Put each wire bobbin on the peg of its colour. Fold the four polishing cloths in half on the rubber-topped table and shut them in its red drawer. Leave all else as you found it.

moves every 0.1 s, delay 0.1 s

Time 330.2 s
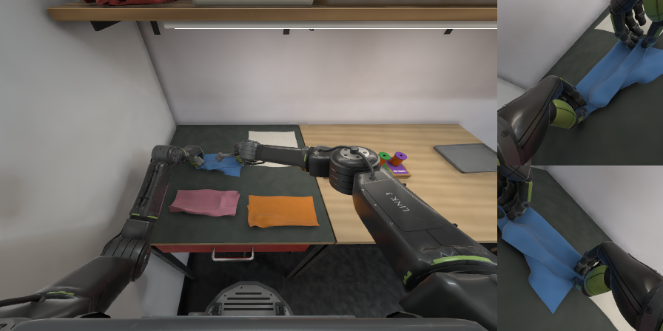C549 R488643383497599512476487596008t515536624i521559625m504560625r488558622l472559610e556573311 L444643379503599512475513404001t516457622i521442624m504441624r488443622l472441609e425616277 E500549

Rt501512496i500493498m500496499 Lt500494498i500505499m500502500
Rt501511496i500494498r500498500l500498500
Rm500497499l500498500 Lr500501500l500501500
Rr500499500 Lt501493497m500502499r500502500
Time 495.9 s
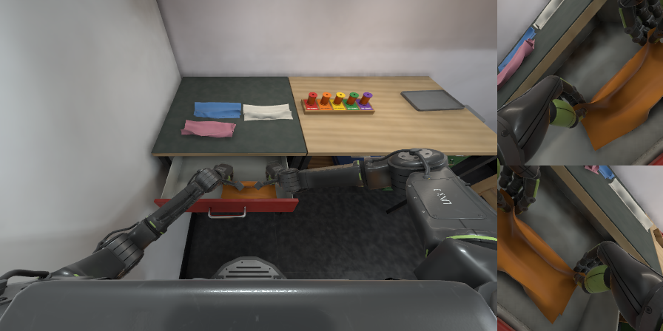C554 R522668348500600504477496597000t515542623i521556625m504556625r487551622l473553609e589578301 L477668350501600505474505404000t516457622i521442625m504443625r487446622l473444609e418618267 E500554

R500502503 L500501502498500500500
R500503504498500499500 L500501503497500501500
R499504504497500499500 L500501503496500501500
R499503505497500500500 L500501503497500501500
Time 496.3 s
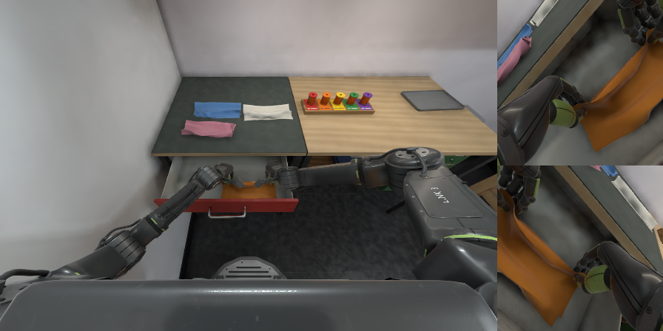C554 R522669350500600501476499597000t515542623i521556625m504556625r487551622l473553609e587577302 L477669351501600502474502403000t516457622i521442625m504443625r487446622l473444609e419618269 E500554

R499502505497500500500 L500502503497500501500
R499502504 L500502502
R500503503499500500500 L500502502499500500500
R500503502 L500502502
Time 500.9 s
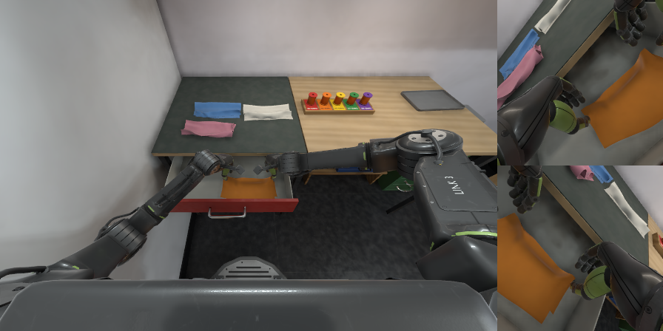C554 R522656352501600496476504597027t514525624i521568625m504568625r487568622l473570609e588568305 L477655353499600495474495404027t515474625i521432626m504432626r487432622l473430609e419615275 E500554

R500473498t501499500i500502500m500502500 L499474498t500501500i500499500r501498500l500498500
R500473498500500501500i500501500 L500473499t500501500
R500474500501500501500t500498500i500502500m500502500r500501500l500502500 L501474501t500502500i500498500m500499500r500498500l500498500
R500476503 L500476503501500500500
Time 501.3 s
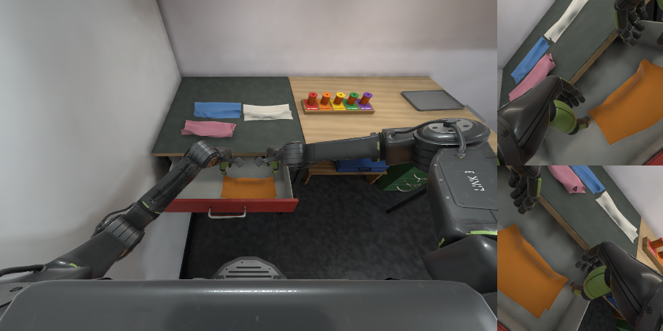C554 R522645352500600496476504597030t515525624i521569625m504569625r487570622l473571609e592561305 L477644353499600496474496403029t515475625i521431626m504431626r488430622l473428609e418613277 E500554

R499477505501500500500t500498500i500502500m500502500r500502500l500502500 L500477505t500502500i500498500m500498500r500498500l500498500
R499477507 L500477507502500500500
R500479508501500500500t500498500i500502500m500502500r500502500l500502500e500486501 L500479508t500502500i500498500m501498500r500498500l500498500
R501480507502500500500e500485501 L500480508501500499500
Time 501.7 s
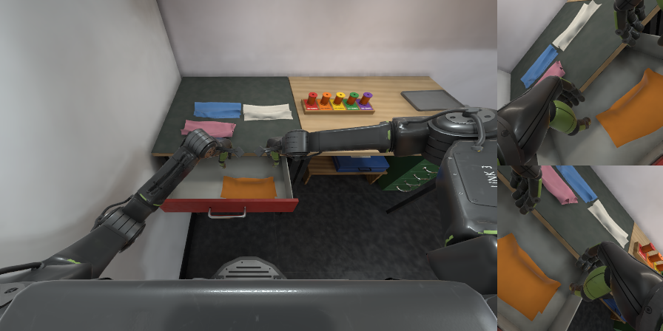C554 R522635355500600498476502597033t515523624i521571625m504571625r487572622l473573609e593555305 L477634355499600498474498403033t515477625i521429626m504429626r488428622l473426609e418610281 E500554

R500483506e500489500 L500483507501500499500e499493511
R500489503501500501500 L500489503501500500500
R500492502 L499492502
hold
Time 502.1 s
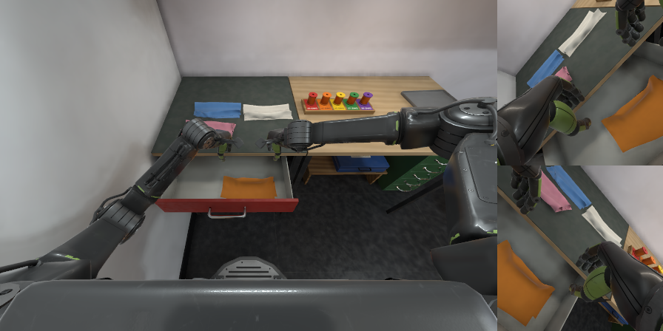C554 R522629358500600500476500597036t515522624i521572625m504572625r487573622l473575609e594550305 L477628358500600500474500403035t515478625i521428626m504428626r487427622l473425609e418607285 E500554

L500498499
R499499499
hold
B501500500
B508502500
B518505499
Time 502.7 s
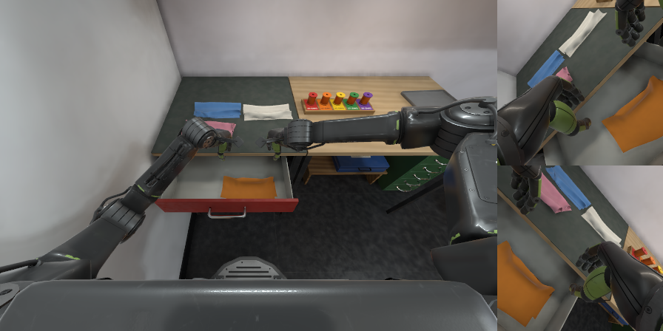C554 R522629358499600500476500597036t515522624i521572625m504572625r487573622l473575609e594550305 L477628358500600500474500403036t515478625i521428626m504428626r487427622l473425609e418607285 E500554

B525506499
B523506499
B513503499
hold
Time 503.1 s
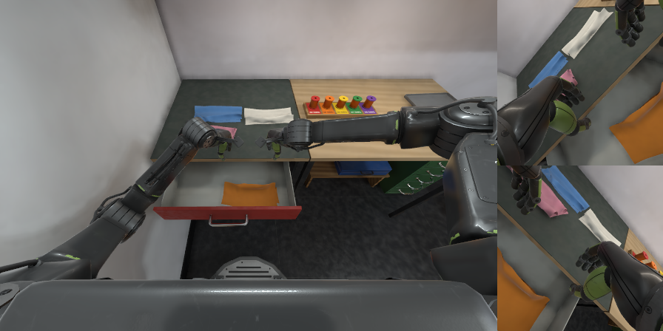C554 R522629358499600500476500597036t515522624i521572625m504572625r487573622l473575609e593550306 L477628359500600500474500403036t515478625i521428626m504428626r487427622l473425609e418607287 E500554

hold
hold
hold
hold
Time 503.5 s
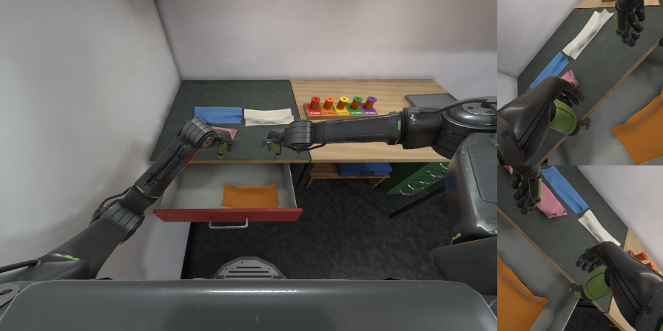C554 R522628358499600501476499597036t515522624i521572625m504573625r487573622l473575609e594550306 L476627358500600500474500403036t515478625i521428626m504428626r487427622l473425609e418607286 E500554

hold
hold
hold
hold
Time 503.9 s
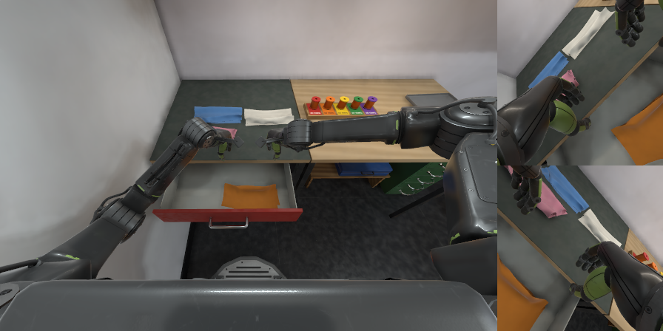C554 R522629358499600500476500597036t515522624i521572625m504573625r487573622l473575609e594550304 L477628358500600499474499403036t515478625i521428626m504428626r487427622l473425609e418607285 E500554

hold
L500499500e510507497
Le522515492
Le528518489
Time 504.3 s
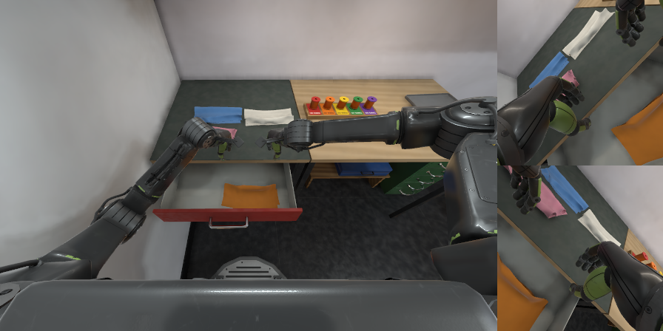C554 R522629358499600500476500597036t515522624i521572625m504573625r487573622l473575609e594550305 L477627358500600500474500403036t515478625i521428626m504428626r487427622l473425609e420608285 E500554

Le530516488
Le532514489
L500499499e533512490
Le523507493
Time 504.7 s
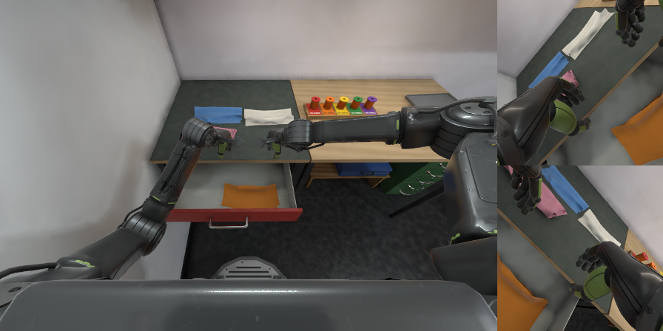C554 R522629358499600500476500597036t515522624i521572625m504573625r487573622l473575609e593550305 L477628358500600499474499403036t515478625i521428626m504428626r487427622l473425609e433615279 E500554

hold
hold
hold
R497499500 L497499500501500500500
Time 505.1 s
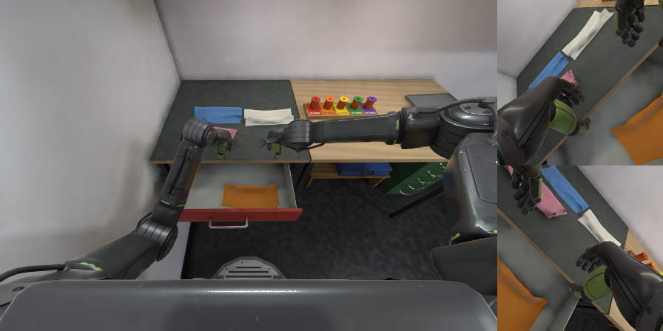C554 R522629358499600500476500597036t515522624i521572625m504573625r487573622l473575609e593550305 L477628358500600499474499403036t515478625i521428626m504428626r487427622l473425609e438617277 E500554

R495499502t500499500r501501500 L494498502t500501500i500499500m500499500e490498503
R490498507 L489498506503500499500e480495504
R484497511i500501500m500501500r500501500l500501500 L483498511505500499500r500499500l499499500e475494503
R478497513 L478497514505500498500e478495501
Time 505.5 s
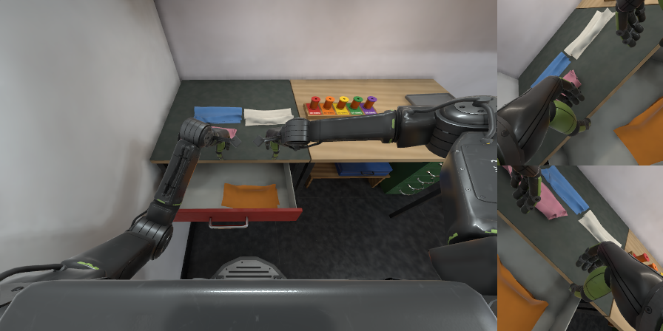C554 R520629359499600500476500597036t515521624i521572625m504573625r487573622l473575609e591550306 L475627359500600501474501403036t515479625i521427626m504428626r487427622l473425609e434616278 E500554

R477498514t500499500r500501500l500501500 L476497514505500498500t500501500i500499500m500499500l500499500
R477497515 L475497515506500498500l500499500
R478497515t500499500i500501500m501501500r500501500l500501500 L476497515506500498500t500502500r500499500l500499500
R478497515 L476497514506500499500
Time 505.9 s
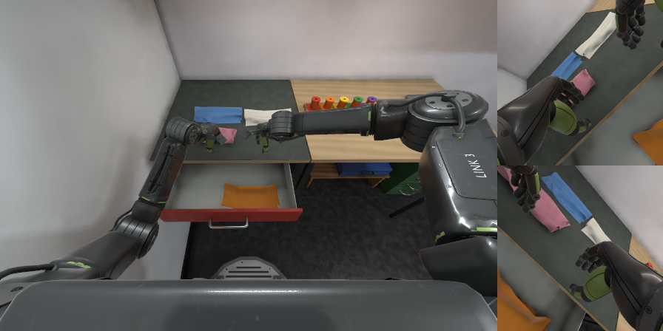C554 R512628365500600500476500597038t515521624i521573625m503573625r487574622l473576609e581551311 L466627366502600509474509404038t515479625i521426626m504427626r487426622l473424609e426615278 E500554

R479497515t500499500i500501500m500501500r500501500l500501500 L477497514505500499500i500499500m500499500l500499500
R479498514l500501500 L478499514503499499500
R479499513501500500500t500498500i500501500m500501500r500501500l500501500 L479499514r500499500l500499500
R479499512 L479499513
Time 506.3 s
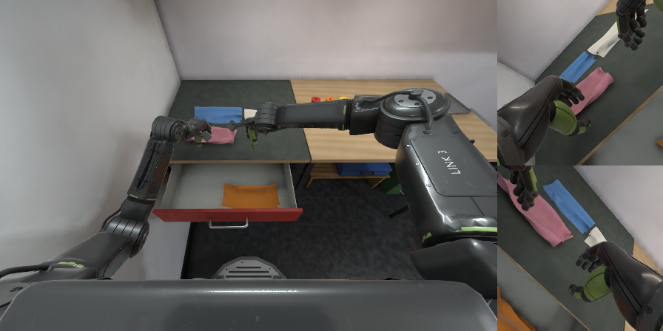C554 R501628373500600500476500597040t515520624i521574626m504574625r488575622l472577609e570552314 L454626374505599516475517405041t514481625i521425626m504426626r487425622l473423609e421613278 E500554

R480499511i500501500m500501500r500501500l500501500 L479499513t501501500i500499500m500499500r500498500l500499500
R480499511 L479499513500500501500
R480500512502500500500t501499500i500501500m500501500r500501500l500501500 L480499513499500501500t500502500m500498500l500499500
R481500512l500501500 L481499513t500501500
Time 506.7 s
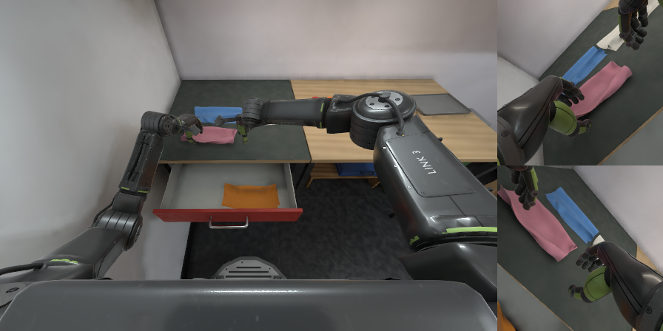C554 R493628378500600500476500597042t514518624i521575626m504575625r488576622l472578609e559554315 L446627380504599516475517405042t515481625i521425626m504425626r487424622l473422609e418610281 E500554

R482499511t500499500i500501500m500501500r500501500l500501500 L482500512499500500500t500501500i500499500l500499500
R485500509501500501500t500499500l500501500 L485500510t500501500l500499500
R487500507t500499500i500501500m500501500r500501500l500501500 L487499509499500501500i500499500r500499500l500499500
R490500506t500499500e484511496 L490500508499500501500t500501500l500499500
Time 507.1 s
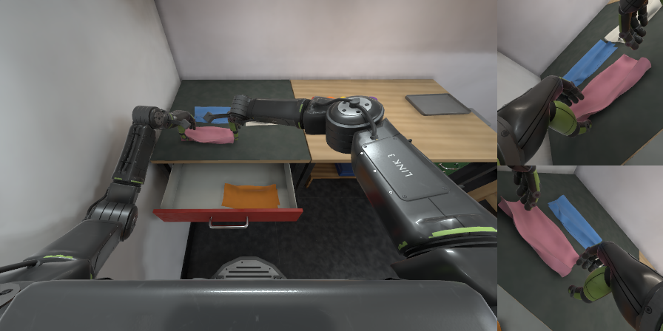C554 R483628384499600502476498597044t515517624i521576626m504576625r488577622l472579609e549557315 L437627386504599514475515404044t515483624i521424626m504423626r487423622l473421609e416605285 E500554

R493501504501500500500e486513497 L492500507499500500500
R496501502e491510497 L495500504
R498499501e495507497 L498498501500500501500
L500499499
